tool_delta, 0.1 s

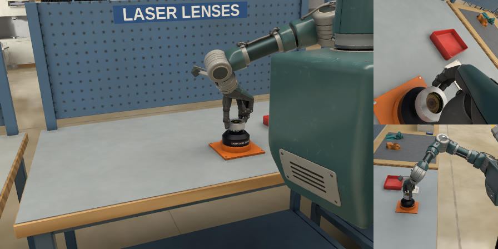R 144 334 1039, 0 100 1, 69 -1 72, 67, tips 15 6 125, 24 88 126, 6 88 125, -10 40 66, -21 39 60. Base. Camera 432, -1 31 95, 100 4 0

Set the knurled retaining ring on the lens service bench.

R500499501499499560499t501500500i500501500m500501500r500500499l500500500 B500500500
